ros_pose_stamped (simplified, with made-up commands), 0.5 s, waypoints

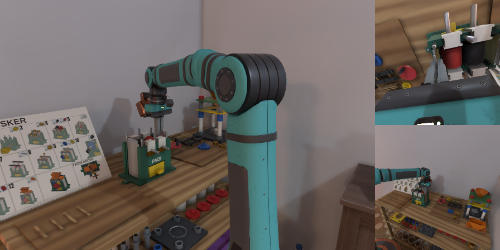R 640 -215 160, -1 0 -100, -7 100 0, 5. Base. Camera -149 453 464, 66 -70 -26, -73 -69 0
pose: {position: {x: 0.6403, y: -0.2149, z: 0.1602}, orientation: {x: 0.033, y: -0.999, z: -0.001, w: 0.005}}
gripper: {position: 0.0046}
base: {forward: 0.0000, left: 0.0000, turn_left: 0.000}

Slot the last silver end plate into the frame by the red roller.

pose: {position: {x: 0.6403, y: -0.2157, z: 0.1529}, orientation: {x: 0.033, y: -0.999, z: -0.001, w: 0.005}}
gripper: {position: 0.0000}
base: {forward: 0.0001, left: -0.0002, turn_left: 0.000}
